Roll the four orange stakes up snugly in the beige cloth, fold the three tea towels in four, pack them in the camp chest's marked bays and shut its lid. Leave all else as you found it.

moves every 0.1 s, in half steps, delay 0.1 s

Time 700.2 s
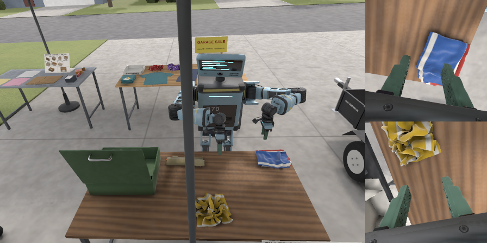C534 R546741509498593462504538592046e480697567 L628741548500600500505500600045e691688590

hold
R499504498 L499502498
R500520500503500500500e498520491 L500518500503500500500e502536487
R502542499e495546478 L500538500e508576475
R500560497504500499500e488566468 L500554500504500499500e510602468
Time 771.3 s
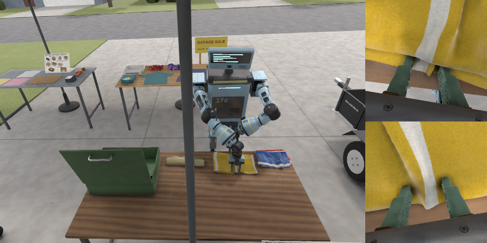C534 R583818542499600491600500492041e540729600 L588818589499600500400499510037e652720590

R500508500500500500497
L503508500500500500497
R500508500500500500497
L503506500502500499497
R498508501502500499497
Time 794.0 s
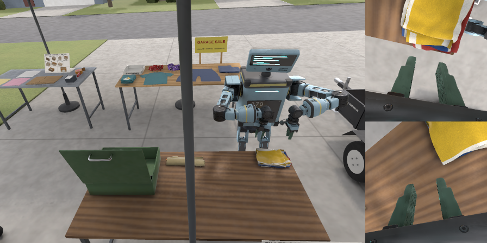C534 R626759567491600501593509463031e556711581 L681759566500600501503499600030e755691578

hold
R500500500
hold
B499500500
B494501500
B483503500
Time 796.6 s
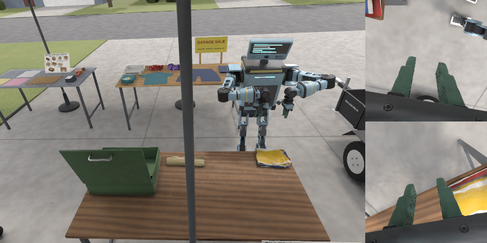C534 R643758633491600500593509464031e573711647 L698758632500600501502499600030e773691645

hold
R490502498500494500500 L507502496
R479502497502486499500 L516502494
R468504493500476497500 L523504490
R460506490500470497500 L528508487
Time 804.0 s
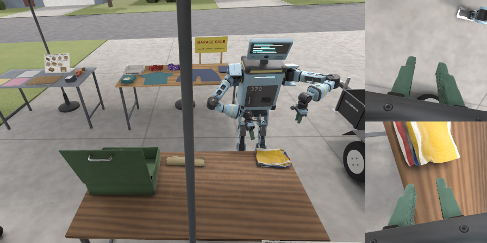C534 R631795605510566426497425433031e555741669 L720764621496600502501498600030e789697656

L456512516507494520500e497506497
L446510517509494526500e497508497
L438508519512492529500e496514495
L429504521513488534500e496516495
L423502524514484538500e496518495
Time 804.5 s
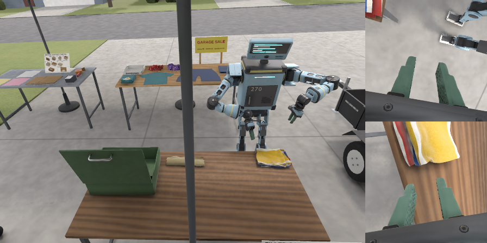C534 R631795605510566425497425434031e555741669 L705767627471595511495488599030e787699655

L417496523517482541500e498520494
L415488520520478541500e496522495
L414480516521474543500e496524495
L414472510523472546500e495524497
L417472505526468546500e496528495
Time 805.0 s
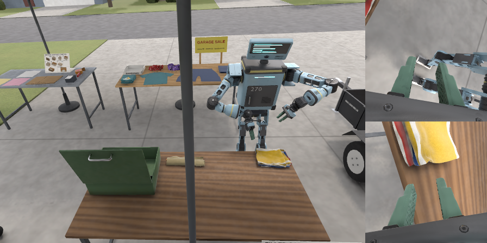C534 R631795605510566425497425434031e555741669 L684763631438577516484468593030e786704654

L421464494526462546500e496528498
L429464485531458545500e495532497
L438462474532454544500e496530498
L452468462532452541500e494534500
L463470450534448539500e494534500
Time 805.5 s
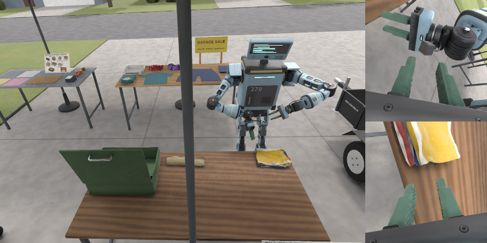C534 R631795605510566426497425433031e555741669 L664753626408538500471432567030e784713652

L475480443536446535500
L488494439537446531500
L501504436538444528500
L516520436538442523500e493532504
L527532440538442517500e494532505
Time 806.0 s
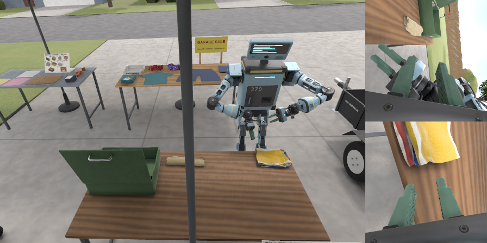C534 R631795605510566426497425433031e555741669 L662753609410519461470407522030e782722652

L534544444539444514500e494532505
L542554454536446511500e493532504
L547560462535448507500e493528504
L550566473534450503500
L552568484531452500500
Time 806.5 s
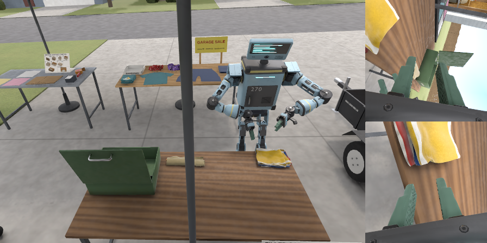C534 R631795605510566426497425433031e555741669 L674767598436532430479405476030e780729654

L553570494531454497500
L552564503529460497500
L550560510527464495500
L546556513523468493500
L540550516520472493500
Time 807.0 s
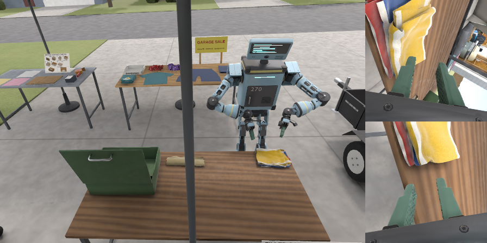C534 R631795605510566426497425433031e555741669 L687785599465554423490416446030e779735655

L536544517518476493500
L531536518515480493500
L526528515513484494500
L519520513510488497500
L512512508506494498500
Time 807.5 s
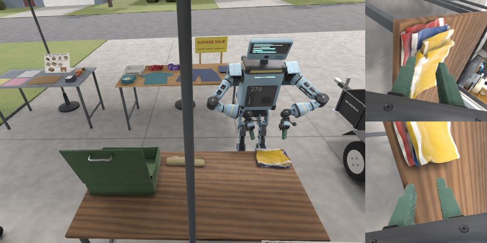C534 R631795605510566426497425433031e555741669 L695794603481565427497425434030e778738656

hold
hold
L500500500
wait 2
R506504498500500500540 L493504498500498500540
R512510495501500502540 L485510495502498499540
R520514493503500500540 L478514493502500499540
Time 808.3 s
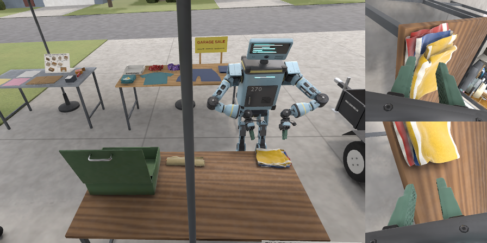C534 R631796605510566426497425433037e555741669 L695795603482566427497426433037e778738656

R523518490502500499540 L471516491500500500540
R526518491500498500540 L468520490500500500540
R525520489500500500538 L468520490500500500528
R526520491502500499500 L468518490
R526520491 L468518490503500500500
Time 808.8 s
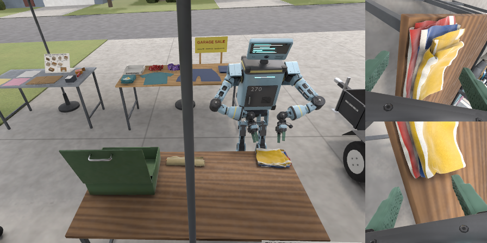C534 R637800602510567426497426433079e561745666 L688800601483567427497426433108e770742653

R525518489501500502500 L470520489
R524518488 L472520489
R517522486 L478522487
R510524481 L484524482
R505526478 L492526478
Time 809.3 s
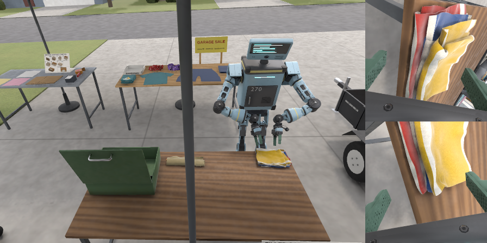C534 R644807599510568427497427432109e569749663 L680806597483568428497427432108e760747651

R502526475 L496526474
R499528474 L499526474
R499526474 L499526474
R499520480 L499522480
R501514486 L501516486
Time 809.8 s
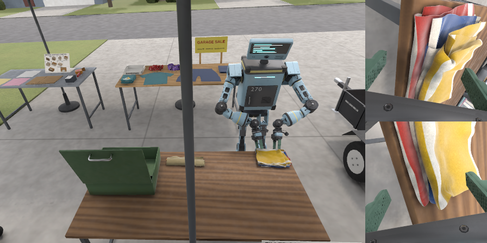C534 R644813592510568427497427432109e573751663 L679813591483568428497427432108e757749651

R499508493
hold
R500500500
L500500500
hold
R500504500 L499504498
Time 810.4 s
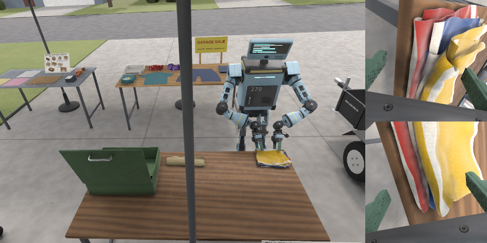C534 R644815590510568427497427432109e574751662 L679815589483568428497427432108e756749651

R500508500 L499508498
R500510500 L500510500
R500508500 L501508502
R500508500 L500508500
R500508500 L500508500
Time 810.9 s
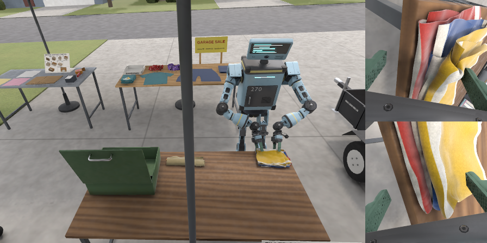C534 R644817590510568427497427432109e575752663 L679817589483568428497427432108e755750651

R500508500 L500510500
R500508500 L500510500
R500510500 L500510500
R500510500 L500508500
R500508500 L500508500
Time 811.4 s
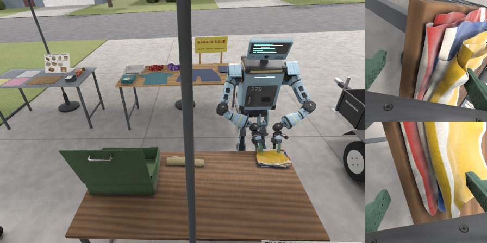C534 R644820590510568427497427432109e576754663 L679819589483568428497427432108e754752652

R501508502502500499500 L500508500
R501508502 L500508500
R500508500 L500508500
R500510500 L500508500
R500510500 L500510500
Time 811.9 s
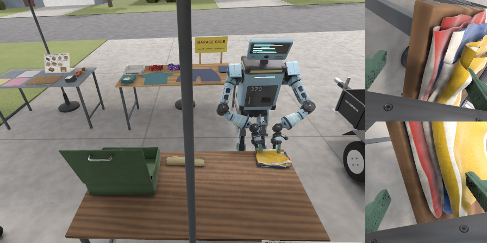C534 R644822590511568427497427431109e576754664 L679821589483568428497427432108e754752652

R500508500 L498510501
R499508498 L498510501
R499508498 L500510500
R500508500 L502510499
R500508500 L500510500e495498497
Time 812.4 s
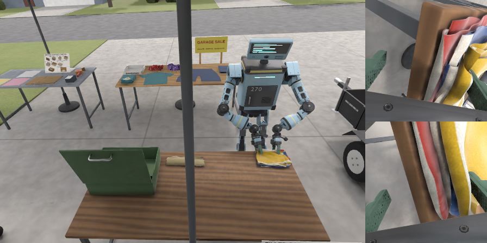C534 R644824590510568427497427431109e577756664 L679824589483567428497427432109e753754653

R500498500 L500500500
hold
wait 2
L500500500
hold
R500500500498500501497 L501502502500500500497e501506504
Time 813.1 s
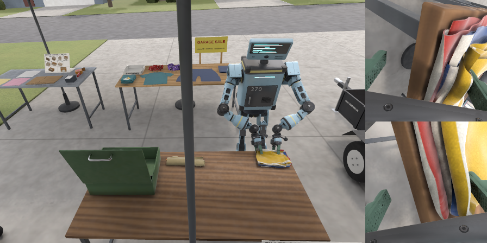C534 R644824591511568427497427431109e577756664 L679824589483567428497427432108e753753652

R500502500496500501496 L501502504499500498496e502510509
R501502504494500500500 L501504507497500500500e502510509
R500500506492500499497 L500502506494502500497
R501500507492500499500 L499502508493502501500
R500500506493500501497 L501502510493500501497
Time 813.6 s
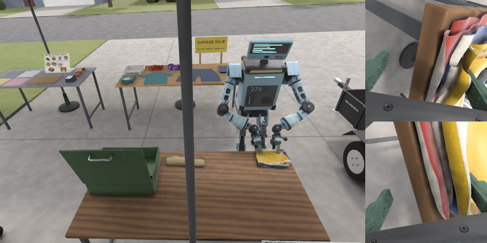C534 R644825592511564424497423436102e577758666 L679824590482564425497424435102e753755654

R500496506493500501500 L499498508493500501500
R499496508493500501497 L499498508493500501497
R501496507493500501500 L501498507494500500500
R500498503494500500497 L501498504497500500497
hold
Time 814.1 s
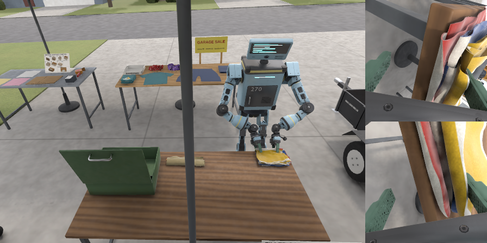C534 R644824593510559420498420440092e576759668 L679823592482560422497420440094e754757656

R500500500500500500497 L500502500500500500497
hold
R500500500500500500497 L498502501500500500497
hold
R500502500500500500497 L501502502500500500497
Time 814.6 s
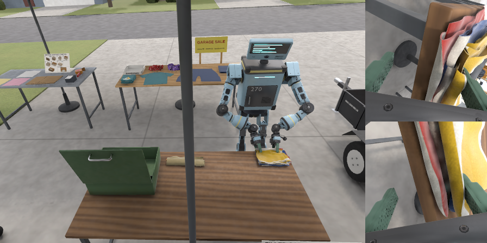C534 R644824593510559420498419441087e576759668 L679823592482559421497420440089e754757656

hold
R500500500500500500497 L501502502502500499497
hold
R500500500500500500497 L498504501503500500497
hold
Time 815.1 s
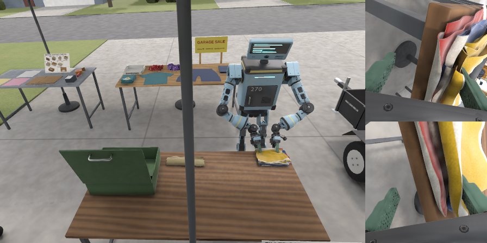C534 R644824593510559420498419441078e576759668 L679823592483559421497420441083e754757656

R500500500502500499497 L501504502
hold
R500502500500500500497
hold
R500502500501500502497
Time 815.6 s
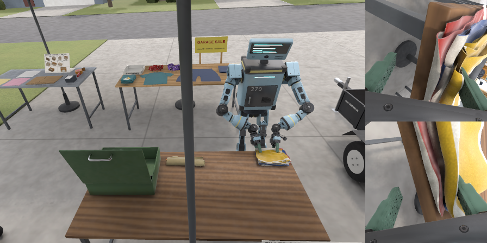C534 R644824593510558419497419441073e576759668 L679823592482559421497420440083e754757656

hold
R501502502502500499497
hold
R500504503501500502497
hold
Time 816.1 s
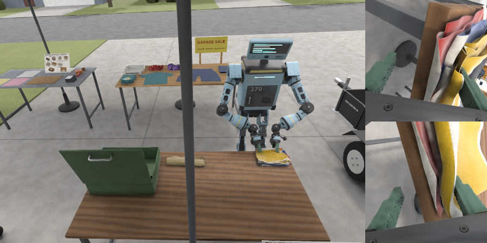C534 R644823593510558419497419441066e576759668 L679823592482559421497420440083e754757656

hold
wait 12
R498504501502500499497
R498504501502500499496
R500506503
L500504503500500500497
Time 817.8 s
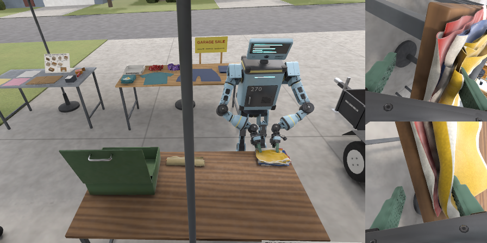C534 R644823593510558419498419442063e576759668 L679823592482559421497420440083e754757656

hold
hold
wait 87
R500506503503502500497 L501506502503500500497
R500506506 L500504503502500499496
R500508506500500500497 L501504504499500498500
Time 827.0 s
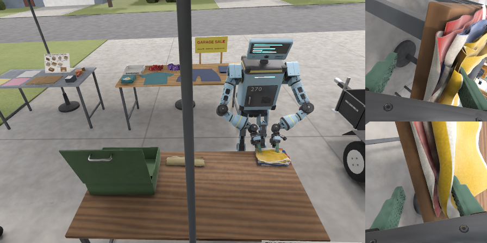C534 R644823593510558419497419442061e576759668 L679822592482558421497419441078e754757656

R498508507 L501504507497500500497
R499508508500500500497
R499508508500500500500 L501502504498500501497
R499508508500500500500 L501502504497500500500
R499508508500500500500 L501502504497500500497
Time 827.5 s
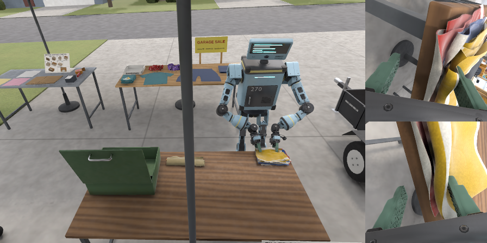C534 R644823594510556417498417444057e576760669 L679822593482556419497417444073e755759658

R501508510500502500500 L501500504497500500500
R501508510500502500497 L501502504497500500497
R499506508500500500500 L501502504497500500500
R499508508500500500500 L501502504497500500497
R499508508500500500497 L501500504496500501500
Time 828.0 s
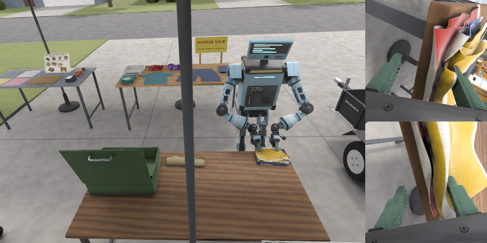C534 R644822595510553416498416446055e576761671 L679822594482553417497415447065e755759658

R499506508497500500500 L501500504496500501497
R499506508494500500497 L500500503494500500500
R500506506494500500500 L500500503494500500497
R500506506494500500497 L501500504493500501500
R500506506494500500500 L501500504493500501497
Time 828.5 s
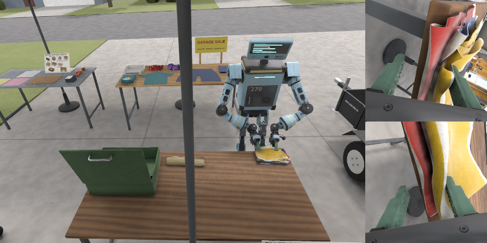C534 R644822596510548413498413452050e576763672 L679821595482548414497412452060e755761660

R500506506496500501497 L501500504493500501500
R500504506496500501500 L500500503494500500497
R501504507494500500497 L500498503494500500500
R500504506494502500500 L500498503493500501497
R500504506494502500497 L500498503493500501500
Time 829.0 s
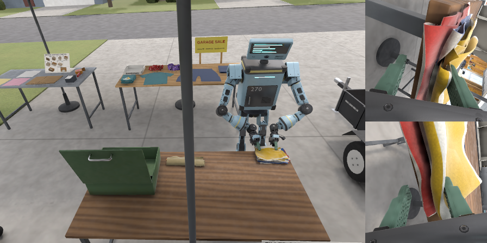C534 R644822597509542410498409458046e576765674 L679821595482542411497409458053e755763661

R500504506494500500500 L501500504494500500497
R500502506494500500497 L500498503494500500500
R498500504494500500500 L500498503496500501497
R500500506496500501497 L500496503496500501500
R500500503496500501500 L500496503496500501497
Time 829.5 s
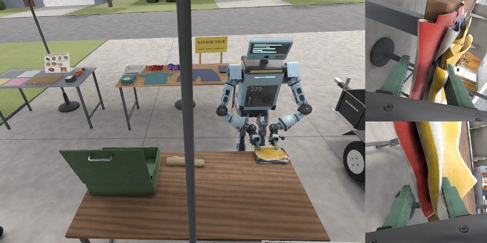C534 R644821598509536407498407464038e577766676 L679820596482537409498407463047e755764662

R500500503494500500497 L500496503496500501500e499498496
R500496503494500500500e502500499 L500496503494500500497
R500498506496500501497e500498497 L500496503
L501498502497500500497
R498502501500500500497
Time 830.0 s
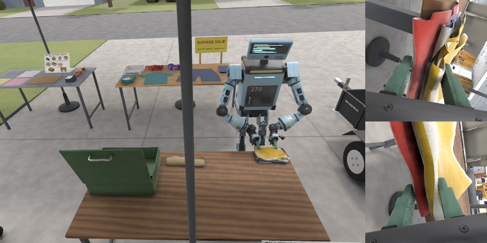C534 R644820599509532406499405468033e577766675 L679819597482533407498406467041e755763662

R500500500 L500500500500500500497
R500502500500500500497
L500502500500500500497
R500502500500500500497
L498502501501500502497
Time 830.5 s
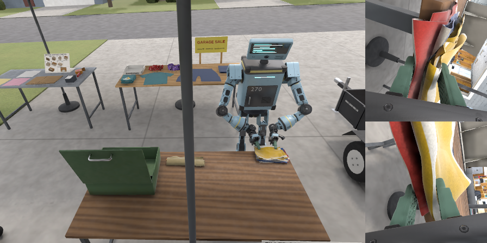C534 R644820599509531405499405469026e577766675 L679819597482532407498405468033e755764662

R500504500502500499497
L500502500502500499497
hold
L500502500500500500497
hold
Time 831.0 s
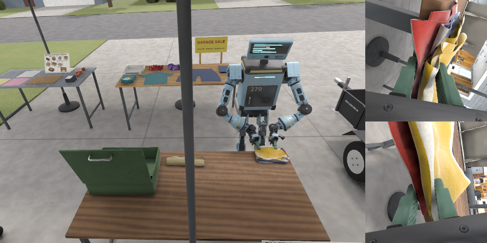C534 R644820599509531405498405469024e577766676 L679818597482532407498405467026e755763662

L500504500502500499497
hold
hold
L501504502501500502500
hold
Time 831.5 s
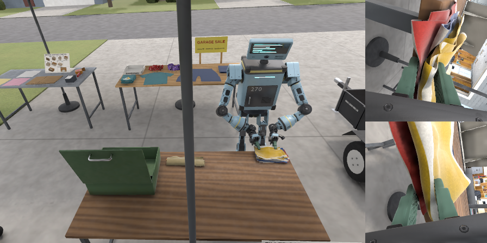C534 R644820599509531405498405469024e577766676 L679818597482532407498405468024e755764662

L500504500502500499497
L500504500502500499496
hold
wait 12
R498500501501500502492 L502502499502500499492
R500496503 L501498502
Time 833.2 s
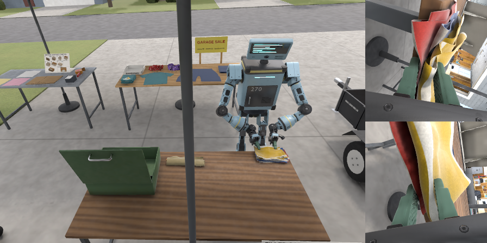C534 R644820599509531405498405469024e577766676 L679818597482532407498405468022e755764662

R500492503 L501498502503500500492
R500492500502500499492 L501500502
R500492500 L501500502502500499494
R498494501500500500495 L503498503
hold
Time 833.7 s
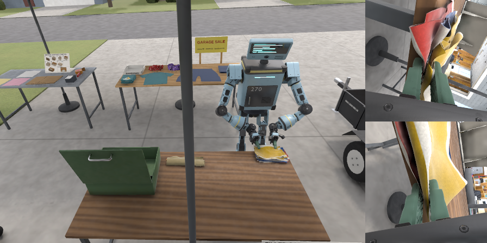C534 R644817599509531405498405469009e575766676 L679816597482532407498405468013e756763662

R500498503 L501500502
L501500502500500500495
R500500500503500500497
R500502500503500500497
R500502500500500500497
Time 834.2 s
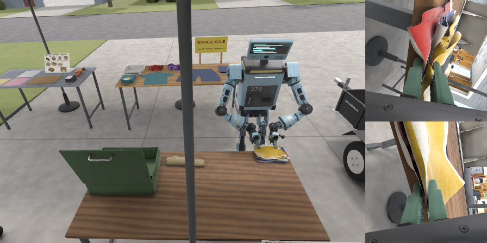C534 R644817599509531405498405468008e575765676 L679816598481532407498405468012e756763662

hold
hold
hold
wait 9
R499492498506500500500 L500494497507498499500
R499482496511500501500 L502484496513498500500
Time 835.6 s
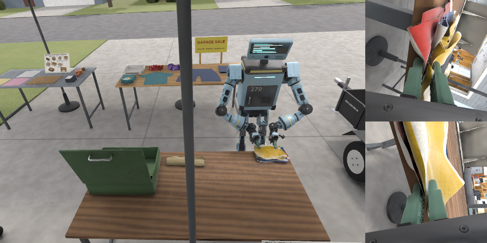C534 R644816600509532406498406467008e575765675 L679816598482534408498406466012e756763662

R499470493516500500500 L502470493516500500500
R499462493520500499500 L502464493517500498500
R499458493521500500500 L501458492520498499500
R498460494521500500500 L501458492521498500500e512462474
R498460491523500499500 L501460492523500499492
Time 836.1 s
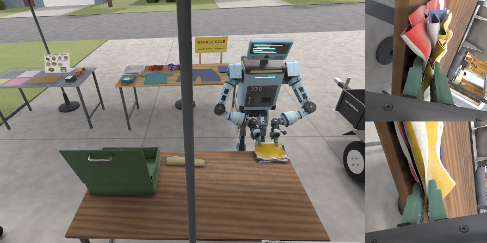C534 R644806598509548413498413451008e570758671 L679806596482549415498413450012e760755657

R499462490523500499500e490458469 L502464490523500499500
R498464489524500500500 L502466490524498498500
R498466489526500499500 L502466487524498498500
R498466489526500499500 L501466486524498498500
R498466489526500499500 L501466486526500499500
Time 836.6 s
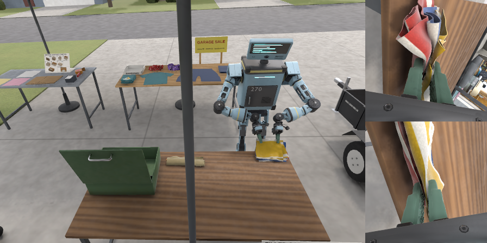C534 R644796595510567426497426433008e568747663 L679796593483567428497426433011e762745650

R498464489526500499500 L502464487527500498500
R498466489527500501500 L504464486527498498500
R497466490527500501500 L502466487524498498500
R497466490526500499500 L502468490524498498500
R496468493526502499500 L503468492526498496500
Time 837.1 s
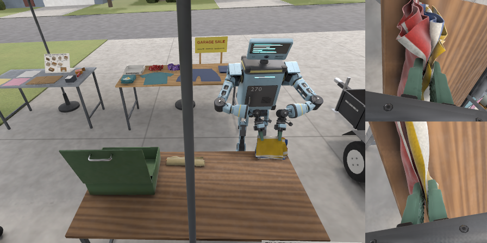C534 R644787592512581442496442418008e569739658 L679787591483581443496442419011e761737646

R496468495525502502500 L502468493527498498500
R496468495525500502500 L502468493526498499500e487466482
R499468496526500499500 L503468495524500498500
R497468497526500499500 L503468495526500496500
R496468495524500500500 L505468496526498496500
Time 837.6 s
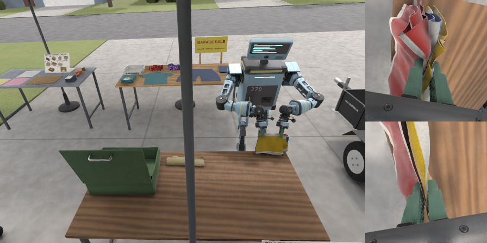C534 R644777591513593465496465406008e573730652 L679777589484593467495465406011e756727640

R496474495521502500497 L503474497521498497500
R497482497517502501500 L503484497514498498500
R497492500 L503492497507498499500
hold
hold
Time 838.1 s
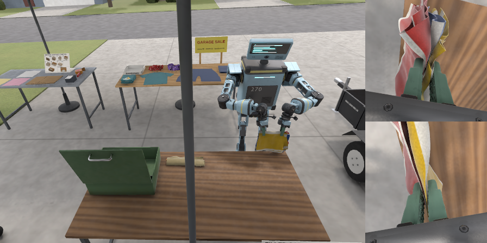C534 R644773591513596476496476403008e576727649 L679772589485596477495476403011e754724639

hold
hold
hold
hold
hold
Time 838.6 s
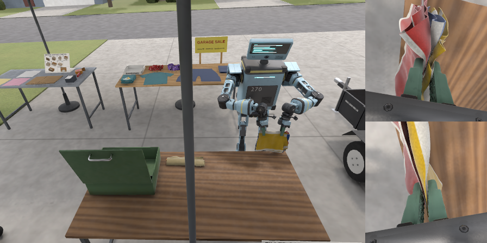C534 R644773591513596476496476403008e576727649 L679772589485596477495476403011e754724639

hold
hold
hold
hold
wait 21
R498498513503502500500 L505498512503500497500
